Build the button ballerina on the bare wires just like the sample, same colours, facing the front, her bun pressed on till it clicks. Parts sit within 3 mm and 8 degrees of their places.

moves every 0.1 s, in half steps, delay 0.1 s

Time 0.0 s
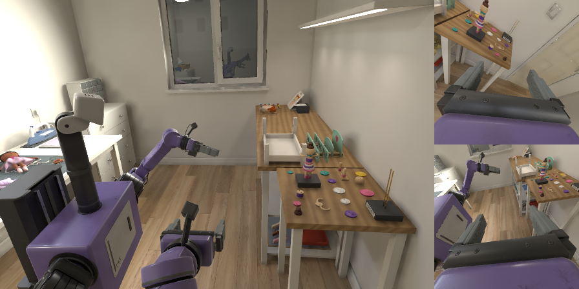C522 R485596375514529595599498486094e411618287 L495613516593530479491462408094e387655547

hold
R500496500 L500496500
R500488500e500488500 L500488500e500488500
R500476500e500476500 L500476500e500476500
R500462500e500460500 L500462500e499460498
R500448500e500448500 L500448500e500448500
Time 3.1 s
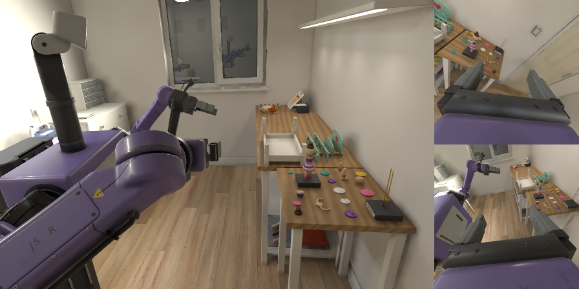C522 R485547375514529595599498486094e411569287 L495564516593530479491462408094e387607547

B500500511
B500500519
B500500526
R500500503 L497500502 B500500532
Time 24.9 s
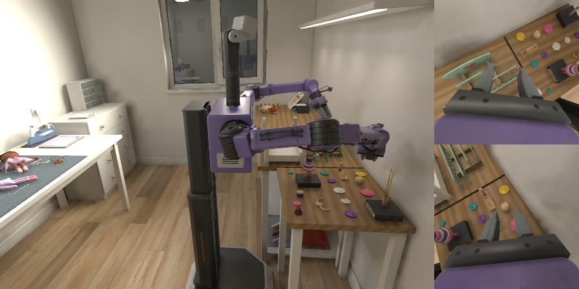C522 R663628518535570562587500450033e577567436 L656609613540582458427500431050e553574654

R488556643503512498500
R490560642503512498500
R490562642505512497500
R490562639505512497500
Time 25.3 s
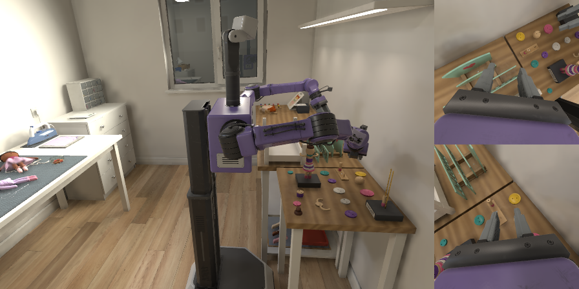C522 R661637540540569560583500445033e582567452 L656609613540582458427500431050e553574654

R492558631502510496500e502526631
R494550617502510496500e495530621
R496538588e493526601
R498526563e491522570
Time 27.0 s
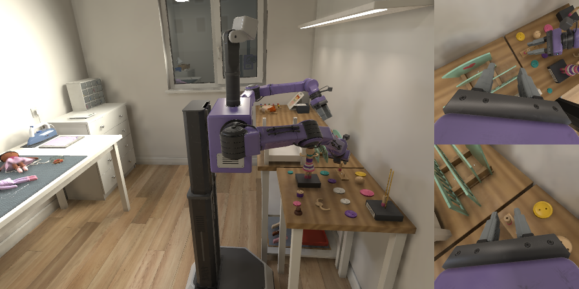C522 R661657568545567559579500439033e582583483 L656609613539582458427500431050e553574654

hold
hold
R500500500500500500467
hold
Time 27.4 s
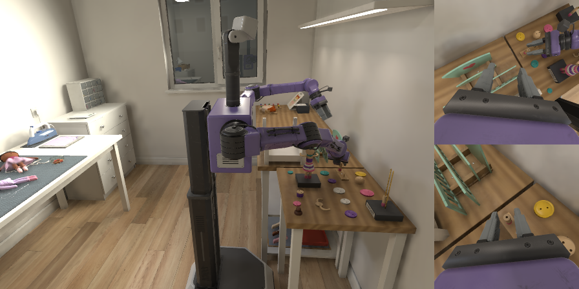C522 R661659568545567559579500439029e581585484 L656609613540582458427500431050e553574654

hold
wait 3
R500494500
R500486500
R499472498
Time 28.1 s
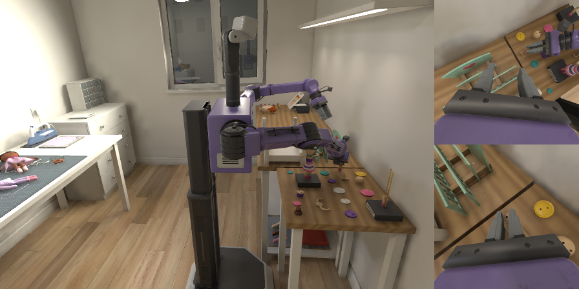C522 R661658568545567559579500439014e581585484 L656609613539582458427500431050e553574654

R499458496
R497448482500498500500
R499440464500496500500
R496438435500492500500
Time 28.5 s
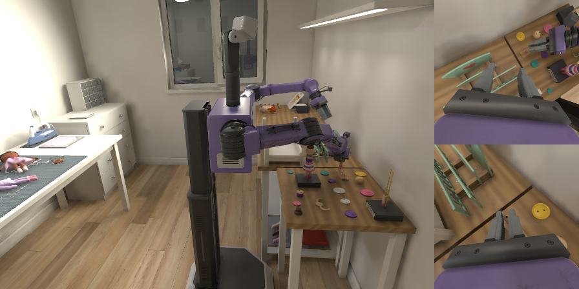C522 R661652567545567559579500439014e582580482 L656609613540582458427500431050e553574654

R494438409500490500500
R492438388500488500500
R492440374500488500500e494456367
R490440368500486500500
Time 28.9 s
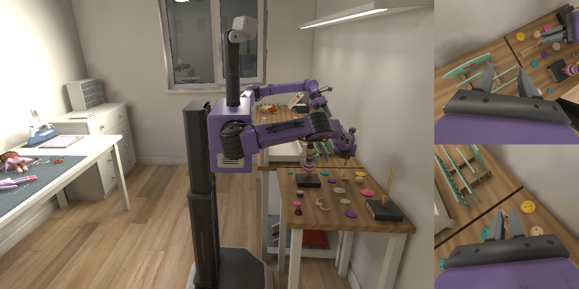C522 R660643553543567561582500443014e583571468 L656609613539582458427500431050e553574654

R490440365500486500500
R491442362500486500500
R491442362498486501500
R491444362500486503500e457498386
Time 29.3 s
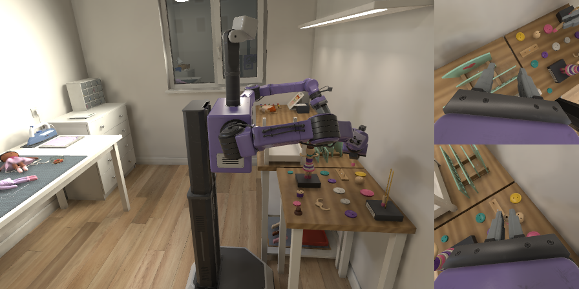C522 R659633533539567564586499448014e580567447 L656609613539582458427500431050e553574654

R491444362500486503500e456500399
R491442362501486502500e450500405
R491442362500486500500e450500415
R491442362500486500500e449500424
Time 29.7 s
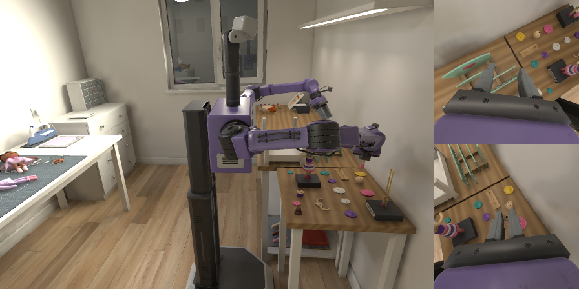C522 R658624511534567566589500455014e574566430 L656609613539582458427500431050e553574654

R491444362500486500500e451500434
R493444361500486500500e455500443
R492444364500486500500e459498453
R493448373500486500500e465496464
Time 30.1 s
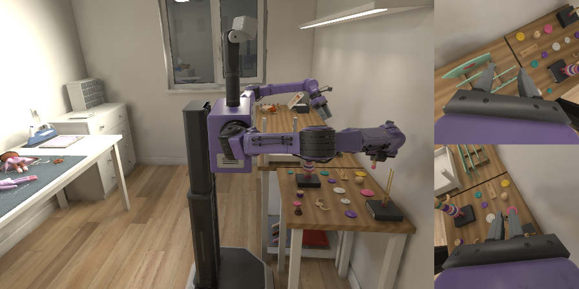C522 R656615490529567568592500461014e566566419 L656609613540582458427500431050e553574654

R493454385500488500500
R494464411
R495474437501494502500
R499486464
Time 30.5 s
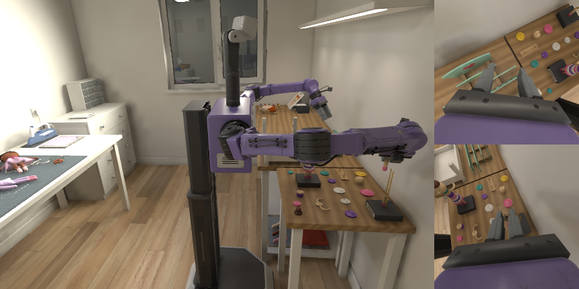C522 R655608473525567570594499466014e561565413 L656609613539582458427500431050e553574654

hold
hold
hold
hold
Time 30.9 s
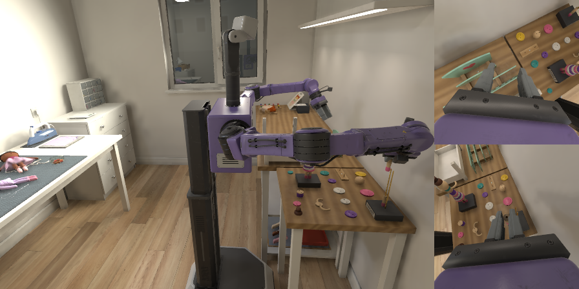C522 R655607470524567571595500468014e560565413 L656609613540582458427500431050e553574654

R512500506
R526502513
R542504522
R550508526497500500500
R542512522
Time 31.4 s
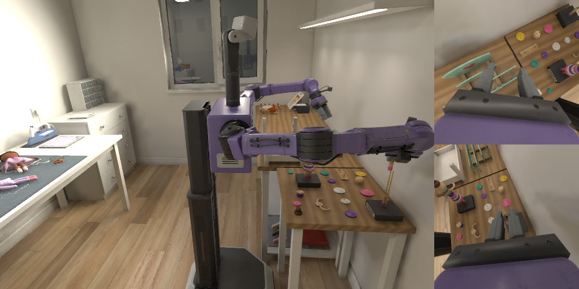C522 R659607472524567571595500468014e563566416 L656609613540582458427500431050e553574654

R528516515
R513518505
R504514499
hold
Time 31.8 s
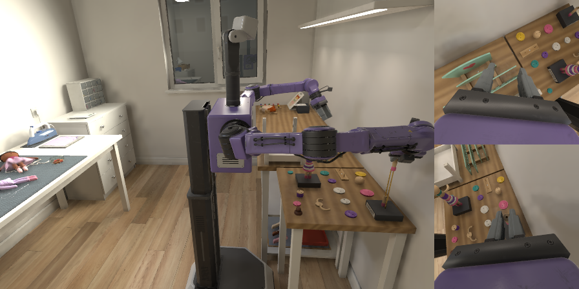C522 R664609474524567570595500468014e568567421 L656609613540582458427500431050e553574654

hold
hold
hold
R498518501
R500538500
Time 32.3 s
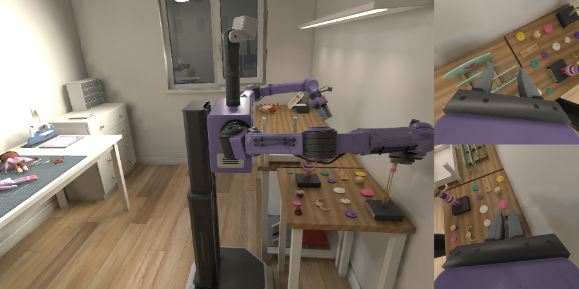C522 R664610474524567570595500468014e568568421 L656609613539582458427500431050e553574654

R500570500
R500594500
R500612500
R500618500
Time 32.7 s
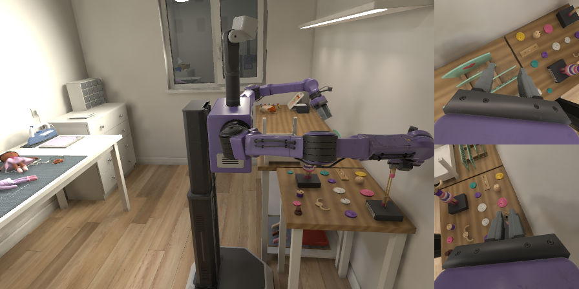C522 R664619474524567570595500468014e569572421 L656609613540582458427500431050e553574654

R500620500
R497620500
R497616500
R499604498
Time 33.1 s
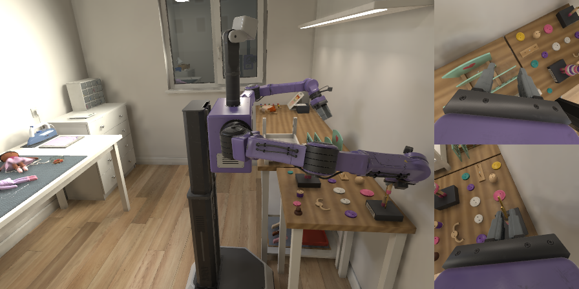C522 R664637474524567570595500468014e570581422 L656609613540582458427500431050e553574654

R500580500
R500552500
hold
hold
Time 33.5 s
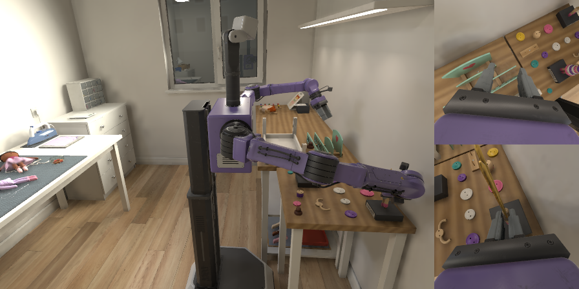C522 R664652474524567570595500468014e572589424 L656609613540582458427500431050e553574654

hold
hold
R500502500500500500519
hold
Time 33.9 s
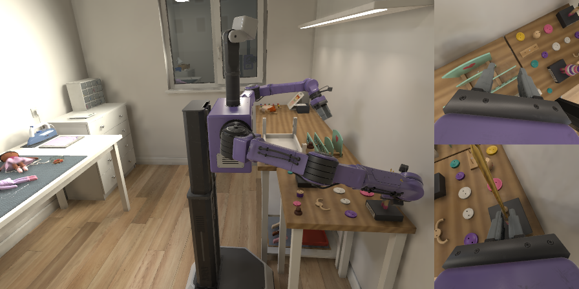C522 R664653474524567570595500468014e572589425 L656609613540582458427500431050e553574654

hold
hold
R498496501
R500486503500502500500
R501472504500504500500e496476491
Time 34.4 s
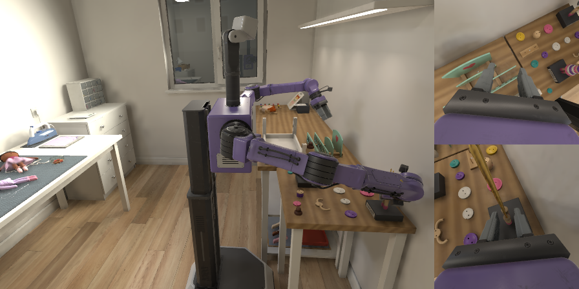C522 R664653474524567570595500468033e572590425 L656609613540582458427500431050e553574654

R505448514498512501500e494458485
R509426523497520502500e491440480
R514404537495532503500e486424480
R517392549495542503520e488406489
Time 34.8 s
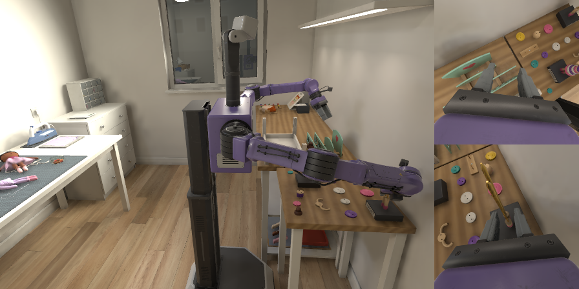C522 R665647475527568568593500463033e571584423 L656609613539582458427500431050e553574654

R517392559492548503500e493396505
R516402565493548505500
R511434551495536503500e501436519
R506464530e500478507
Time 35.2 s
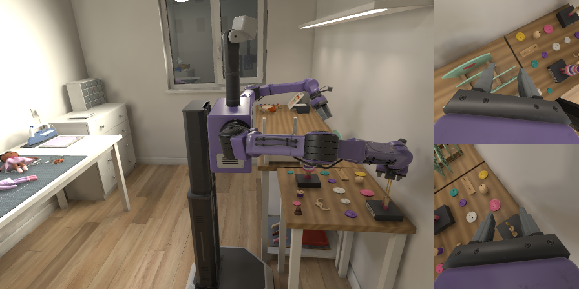C522 R667630484541571558582500443053e570569422 L656609613540582458427500431050e553574654

Re501516494
R501496509500506500522e500528490
R504494534498518501500e510508510
R506494567496532505500
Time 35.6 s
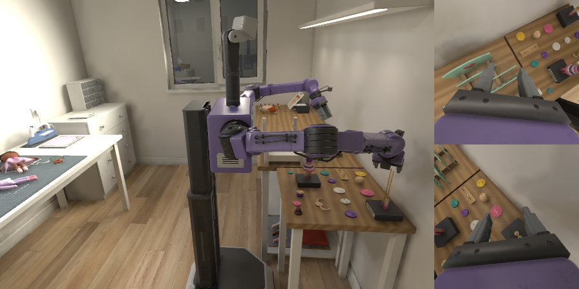C522 R668626488545572553576500435076e570568423 L656609613539582458427500431050e553574654

R504510590495544506500
R502538594495550506500
R501572578495554506500
R498598560496554508500
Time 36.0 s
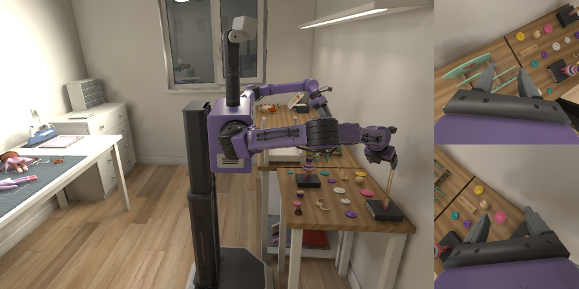C522 R669627499552575541562500422075e573562431 L656609613540582458427500431050e553574654

R497614544496554508500
R495622538497552507500
R494618533497550507500
R495606531499544506500
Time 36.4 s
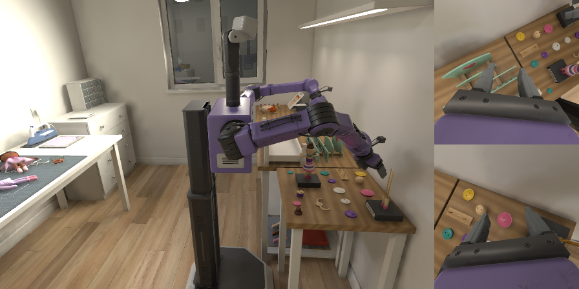C522 R669644508558578523538500407075e579559451 L656609613540582458427500431050e553574654

R496584522499536506500
R496558515500526503500
R497532507
R498514504
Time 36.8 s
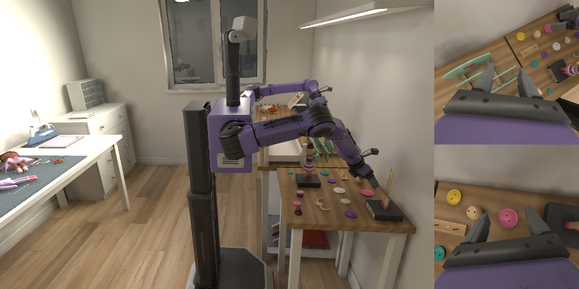C522 R668658512559580510518500402075e582566463 L656609613540582458427500431050e553574654

hold
hold
hold
R504516499
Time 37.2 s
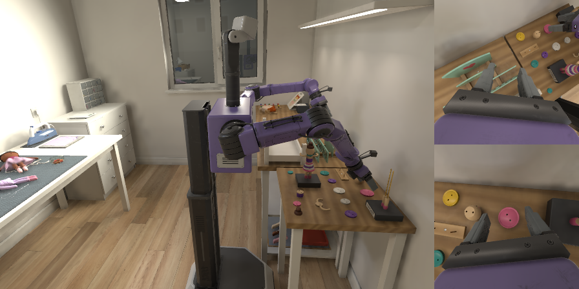C522 R668660513560580509515500401075e583567465 L656609613540582458427500431050e553574654

R509534499
R512550499
R513554501
R508544501
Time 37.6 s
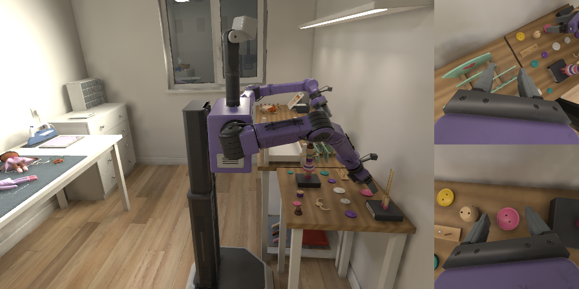C522 R669665513560580509514500401075e583571466 L656609613540582458427500431050e553574654

R504530502
R500516500500500500500
hold
hold
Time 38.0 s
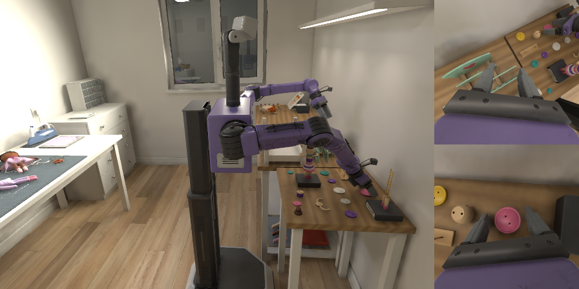C522 R670670513560580509515500401075e584576467 L656609613540582458427500431050e553574654

R500500500500500500460
R500500500500500500460
R500500500500500500460
R500500500500500500490
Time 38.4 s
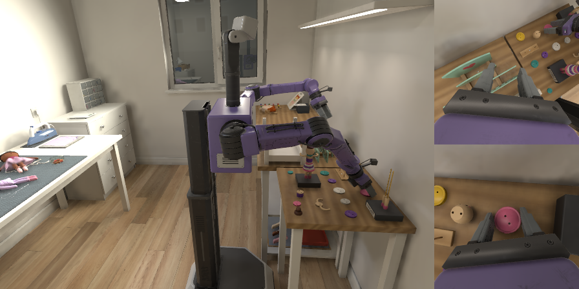C522 R670670513560580509515500401056e584576467 L656609613540582458427500431050e553574654

R500500500500500500490
R500500500500500500490
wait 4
R498490497500498500500
R494480492500494500500e499474491
R488458479500488500500
R477442465501478502500
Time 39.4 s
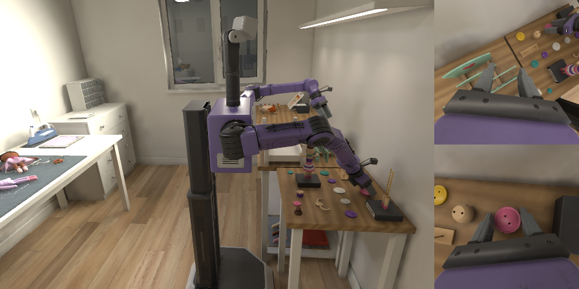C522 R670669512559580509516500401056e584575467 L656609613539582458427500431050e553574654

R469422449501468502500
R460410436501460502500
R451404427500454500500
R446402423500450500500
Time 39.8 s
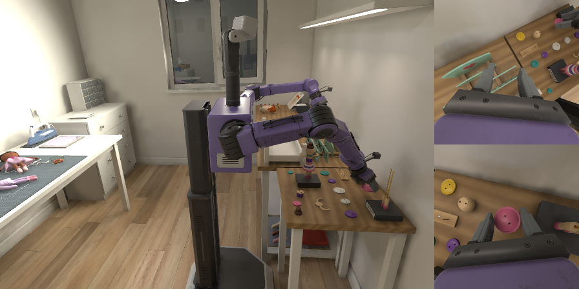C522 R665657504557580519532500405056e581564456 L656609613539582458427500431050e553574654

R445402421500448500500
R445402421501448502500
R448402419503448500500
R454402420503448500500
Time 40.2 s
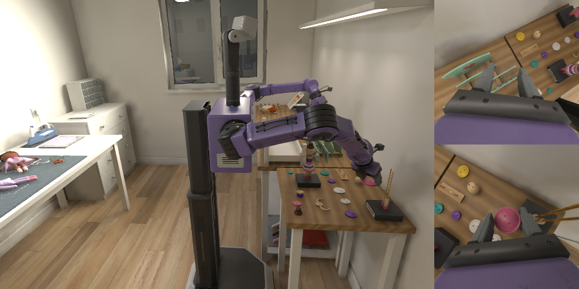C522 R657642492550580533556499417056e572556433 L656609613539582458427500431050e553574654

R468402420503446500500
R486404422500448500500
R505410428500450500500
R518420436500456500500
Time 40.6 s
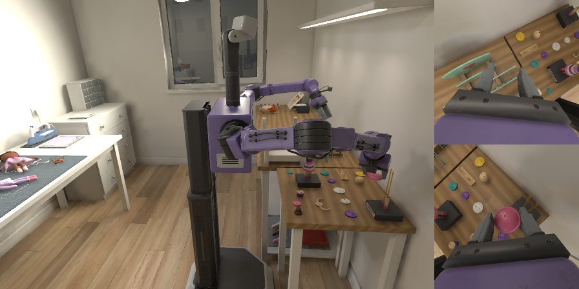C522 R652627480539580545576499436056e561561415 L656609613540582458427500431050e553574654

R521438451501466502500
R517456466501478502500
R512476482500488500500
hold
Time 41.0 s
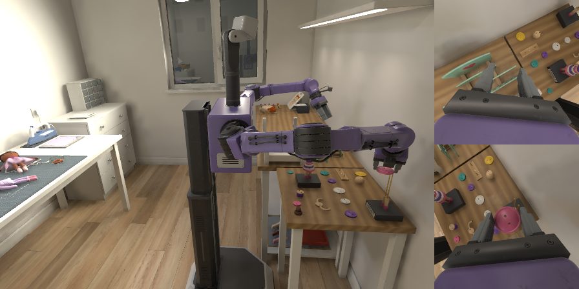C522 R655617472530580552587500450056e560563414 L656609613539582458427500431050e553574654

hold
hold
hold
R513500508
R529500516
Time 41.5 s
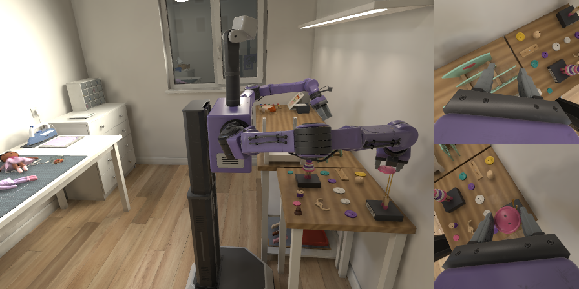C522 R655617471529580552588500452056e561563414 L656609613540582458427500431050e553574654

R547502528
R556506534
R548512530
R531516520
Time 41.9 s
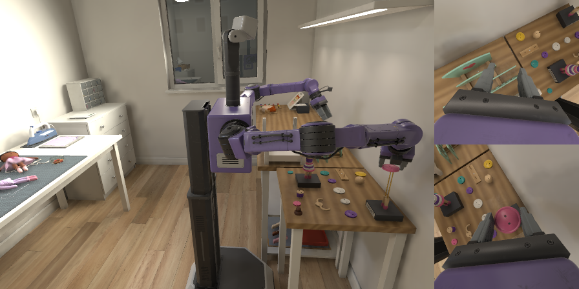C522 R662617475529580552588500452056e566564420 L656609613540582458427500431050e553574654

R513516508502502499500
R506514501
hold
R500506500
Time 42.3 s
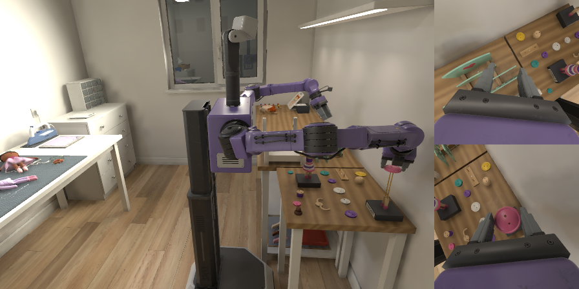C522 R665620477529580552587500451056e569566423 L656609613540582458427500431050e553574654

hold
hold
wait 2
R500522500
R500548500
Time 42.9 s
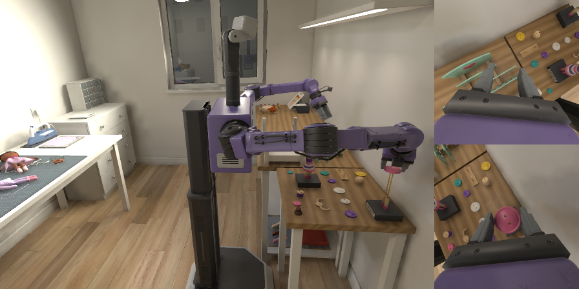C522 R665620477530580552587500451056e569566423 L656609613540582458427500431050e553574654

R500586500
R500612500
R499628498
R499628498500500500500
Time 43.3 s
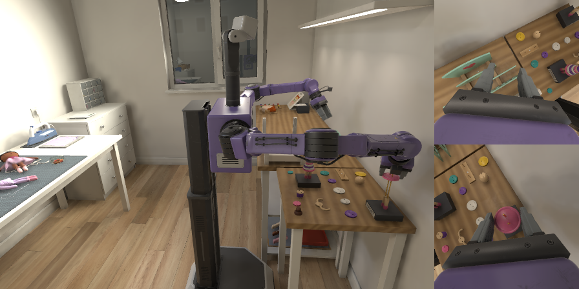C522 R665630477529580553587500451056e570571423 L656609613540582458427500431050e553574654

R499602498
R499572498
R499540498
hold
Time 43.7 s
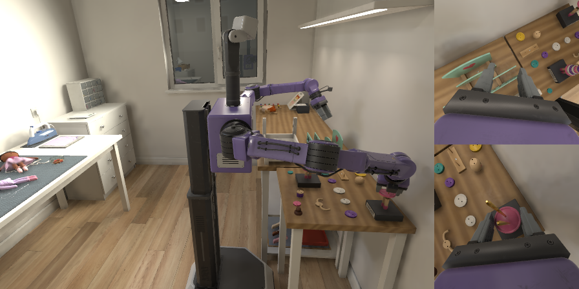C522 R665648477529580553587500451056e572580424 L656609613539582458427500431050e553574654

hold
R500500500
hold
hold
R500500500500500500519
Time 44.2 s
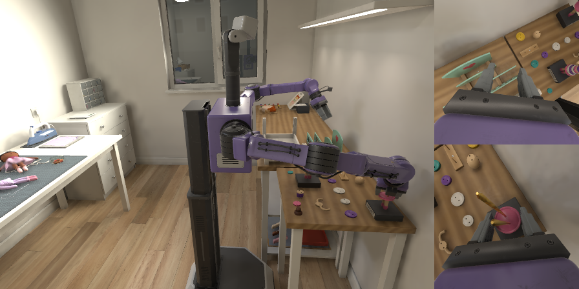C522 R665650477529580553587500451056e572581425 L656609613540582458427500431050e553574654

hold
hold
hold
R498494501
R501484504
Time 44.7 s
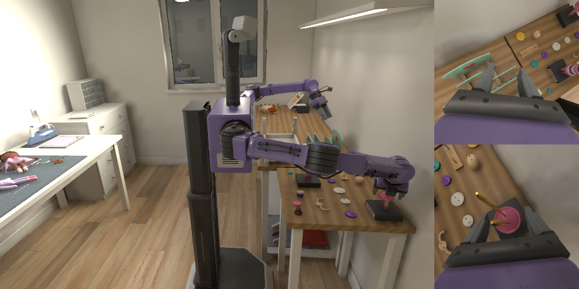C522 R665650477529580553587500451075e572581425 L656609613539582458427500431050e553574654

R504464512500504500500e502474503
R507442524500508500500e503456508
R513420542498514501500e503442515
R517404562498522501500e510430528
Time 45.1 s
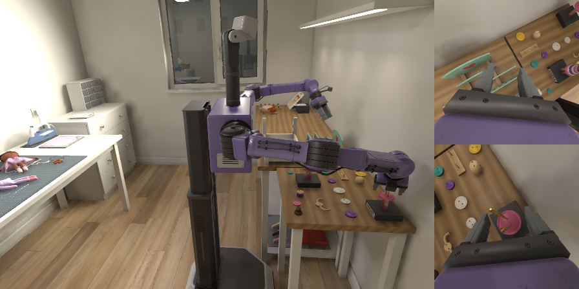C522 R666645479530580552586500449075e572578425 L656609613539582458427500431050e553574654

R517402576498526501500e511428536
R513412584498530501500e511428544
R499440582497530502497
R479478578497530502500
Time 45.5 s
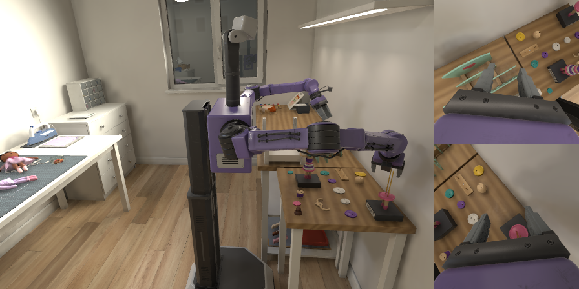C522 R668630491537581546578500438073e574568430 L656609613539582458427500431050e553574654

R457518572498530501496
R438554568498532501500
R424578566498532501500
R417590566500532503500
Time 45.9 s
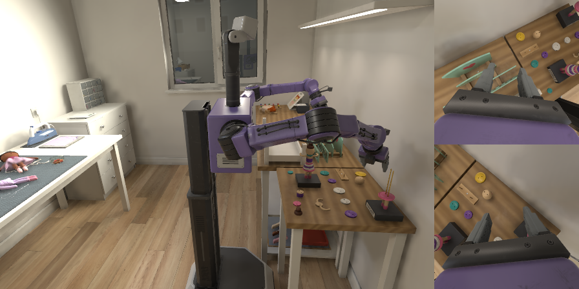C522 R662633502543582538567499426068e574559435 L656609613539582458427500431050e553574654

R423584557500528503500
R439566543501522502500
R456548528501516502500e499456596
R468538520501512502500
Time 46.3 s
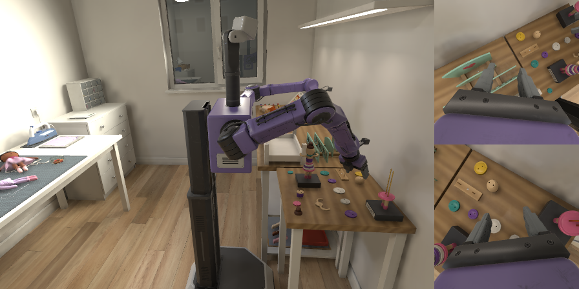C522 R651645511548582531556499417068e575549449 L656609613539582458427500431050e553574654

R472534520500512503500
R475530520498512501500e488476601
R470536524500512503500e494490578
R461548528500514503500e512520524
